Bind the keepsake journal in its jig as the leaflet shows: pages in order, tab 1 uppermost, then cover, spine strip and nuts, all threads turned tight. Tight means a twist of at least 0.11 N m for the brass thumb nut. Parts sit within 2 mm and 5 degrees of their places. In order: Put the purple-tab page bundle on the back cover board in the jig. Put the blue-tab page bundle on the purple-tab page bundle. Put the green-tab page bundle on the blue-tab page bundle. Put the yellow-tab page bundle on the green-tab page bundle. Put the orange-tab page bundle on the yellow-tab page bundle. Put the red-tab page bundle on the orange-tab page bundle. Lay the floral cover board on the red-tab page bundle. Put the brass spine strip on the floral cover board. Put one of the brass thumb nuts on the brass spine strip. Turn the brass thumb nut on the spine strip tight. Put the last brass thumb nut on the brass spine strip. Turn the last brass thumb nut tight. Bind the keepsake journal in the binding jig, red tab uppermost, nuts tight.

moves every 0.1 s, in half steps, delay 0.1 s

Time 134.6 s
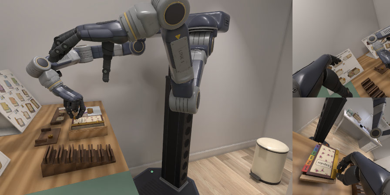C515 R424568414500600500599500513009t515535624i524558626m506559625r490543556l478542551e414503481 L461510347454587517588544516096t515512623i521394624m504394625r487393622l472396602e533537380

R516512502500452500500e523498450
R510510502500462500500
R508506502500476500500
R504502504500488500500
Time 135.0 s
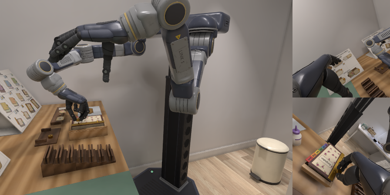C515 R426570414500600500590500545009t515535624i524558626m506559625r490543556l478542551e418502471 L461510346454587517588544516096t515512623i521394624m504394625r487393622l472396602e533538380

R502502504
hold
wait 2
R500500504
R498502508
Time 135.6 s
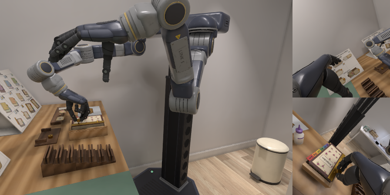C515 R427571414500600500588500547009t515535624i524558626m506559625r490543556l478542551e419502470 L461510347454587517588544516096t515512623i521394624m504394625r487393622l472396602e533538380

R496504510
R496506510
R498506508
R498504506
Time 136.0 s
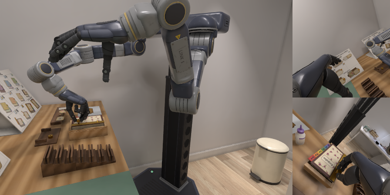C515 R426572416500600500588500547009t515535624i524558626m506559625r490543556l478542551e418503471 L461510347454587517588544516096t515512623i521394624m504394625r487393622l472396602e533538380

R500504504
R502506502
R502506502
R500504502
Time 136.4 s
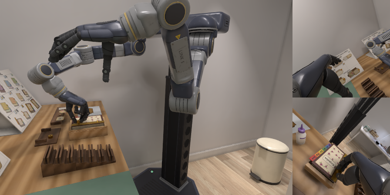C515 R425573416501600500588500547009t515535624i524558626m506559625r490543556l478542551e418504472 L461510347454587517588544516096t515512623i521394624m504394625r487393622l472396602e533538380

R500504502
Rt501512496i498492497m500496498
R502502504
Rt501513496
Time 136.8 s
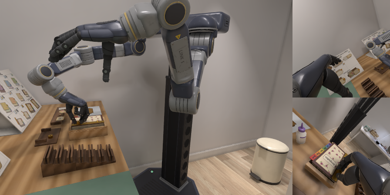C515 R425574416500600500588500547009t515534624i524558625m506559624r490543556l478542551e418504471 L461510347454587517588544516096t515512623i521394624m504394625r487393622l472396602e533538380

Rt501514495
R502500502t502515495m500495498
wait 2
R502500502500544500500t502517495i498491497m500494498
R502500502500592500500t502518494i498490497e467514582
R500500504500610500500
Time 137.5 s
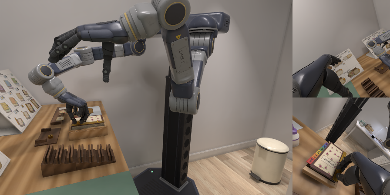C515 R425574416500600500597500526009t514535624i524558625m506559625r490543556l478542551e417505474 L461510346453587517588544516096t515512623i521394624m504394625r487393622l472396602e533538380

R498500504498610500500e471514614
R498500502498610500500e479508614
R498500502498608500500e487496604
R498500502498600498500
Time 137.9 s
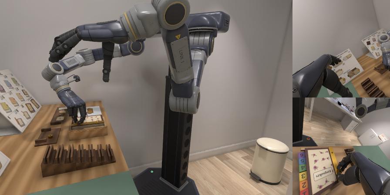C515 R426575416499600501585501447009t514535624i524558626m506560625r490543556l478542551e410507498 L461510347453587517588544516096t515512623i521394624m504394625r487393622l472396602e533538380

R498500502498592498500e493464560
R500500500498576500500e492440532
R500500500498556500500
R500498500500540500500
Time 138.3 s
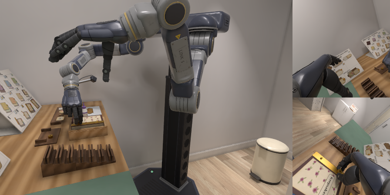C515 R425575416500600500537500407009t514535624i524558626m507560625r490543556l478542551e409499512 L461510347454587517588544516096t515512623i521394624m504394625r487393622l472396602e533537380

R500498500500536500500e496448486
R500500500500536500500e500432468
R502500500500534500500
R502498502500536500500
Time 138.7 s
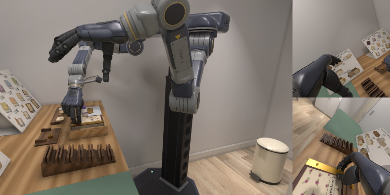C515 R425575416500600500510500401009t514535624i524558626m507559625r490543556l478542551e408487509 L461510347454587517588544516096t515512623i521394624m504394625r487393622l472396602e533538380

R504500502500538500500t504517494i498490496m499493497
R502500502500540500500e496526502
R502500502500542500500
R502500500500544500500
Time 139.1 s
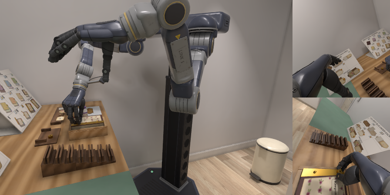C515 R425575416500600500482500402008t515535624i524558626m506559625r490543556l478542551e408483507 L461510346454587517588544516096t515512623i521394624m504394625r487393622l472396602e533538380

R500500500500548500500
R500500500500570500500e502562476
R500500500500596500500e507562442
R500500500500608500500
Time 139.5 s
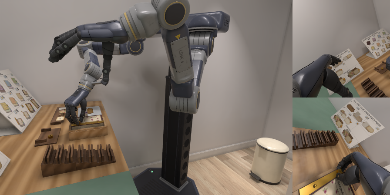C515 R425575416500600500447500415008t515535624i524558626m506559625r490543556l478542551e408496507 L461510347454587517588544516096t515512623i521394624m504394625r487393622l472396602e533537380

R500500500500612500500e523554402
R500500500502612500500
R500500502502602500500e535542412
R502500504502564500500
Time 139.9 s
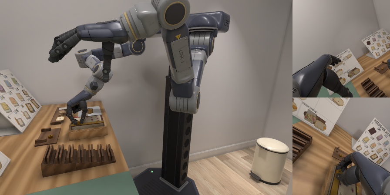C515 R425575416500600500400500491008t515534624i524557625m506558625r490543556l478542551e413509488 L461510346454587517588544516096t515512623i521394624m504394625r487393622l472396602e533537380

hold
hold
R500500504500500500500
hold
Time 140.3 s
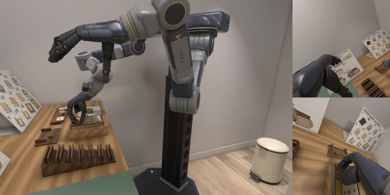C515 R425574416500600500400500510008t515534624i524557625m506558625r490543556l478542551e416512481 L461510347454587517588544516096t515512623i521394624m504394625r487393622l472396602e533537380

Rt502513496i498493497m500496498
Rt501505499i499497499m500498499
Rt500499500i500501500m500501500
Rt500498500i500502500m500502500
Rt500497500i500503500m500503500
Rt500496500i500504500m500504500
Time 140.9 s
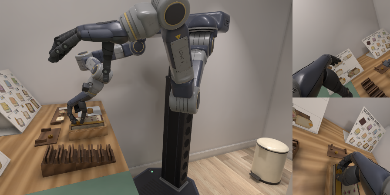C515 R425575416500600500400500510013t515532625i524560625m506560625r490543556l478542551e416512481 L461510347454587517588544516096t515512623i521394624m504394625r487393622l472396602e533537380

Rt500495500i500507500m500505501r500500503l500498504
Rr500499504l500499503
Rt500498500r500498507l501498506
Ri499501500r500499504l501500503
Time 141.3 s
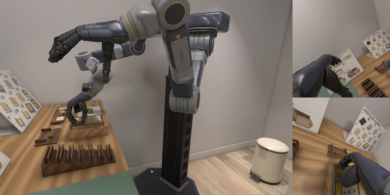C515 R425575416500600500400500510023t515527625i524566625m506565625r490542559l478540554e416512481 L461510347454587517588544516096t515512623i521394624m504394625r487393622l472396602e533537380

Rr500501503l500500503
R502496502m501501500r500500502l500500502
R502494502500492500500r500500502
R502494502500454500500e484480532
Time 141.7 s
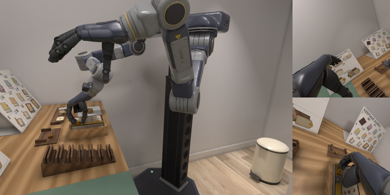C515 R426574416500600500400500509025t515527625i523567625m506566626r490541564l478540558e416512481 L461510347454587517588544516096t515512623i521394624m504394625r487393622l472396602e533537380

R500496502500414500500r500499501l501500501e469460568
R500498502500394500500r500499501
R500498504500390500500e473448598
R502498504498390500500r500500501
